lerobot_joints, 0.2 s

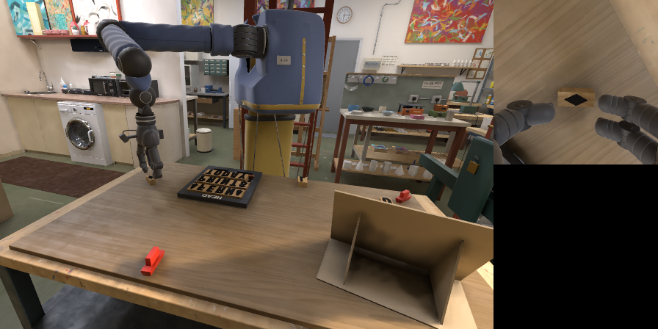R joints 96 89 -112 113 -75 -6 -90, 500 -655 926, -1 1 -100, -92 -39 0, 46, tips 0 -35 159, 15 34 160, -15 34 160. Torso joints 805. Base. Camera 1318 -523 1266, -90 23 -36, 24 97 3
{"j1.pos": 96.5, "j2.pos": 89.1, "j3.pos": -112.4, "j4.pos": 113.0, "j5.pos": -75.5, "j6.pos": -6.1, "j7.pos": -89.9, "grip.pos": 30, "thumb_x.pos": 0.0, "thumb_y.pos": -35.0, "thumb_z.pos": 159.2, "index_x.pos": 15.2, "index_y.pos": 34.1, "index_z.pos": 160.3, "middle_x.pos": -15.2, "middle_y.pos": 33.6, "middle_z.pos": 160.4, "t1.pos": 805.1, "forward.pos": 0.0, "left.pos": 0.0, "turn_left.pos": 0.0}

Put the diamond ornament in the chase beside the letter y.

{"j1.pos": 96.4, "j2.pos": 89.2, "j3.pos": -112.5, "j4.pos": 113.2, "j5.pos": -75.3, "j6.pos": -6.6, "j7.pos": -90.2, "grip.pos": 31, "thumb_x.pos": 0.0, "thumb_y.pos": -34.4, "thumb_z.pos": 159.2, "index_x.pos": 15.2, "index_y.pos": 34.2, "index_z.pos": 160.3, "middle_x.pos": -15.2, "middle_y.pos": 33.3, "middle_z.pos": 160.2, "t1.pos": 805.1, "forward.pos": 0.0, "left.pos": 0.0, "turn_left.pos": 0.0}
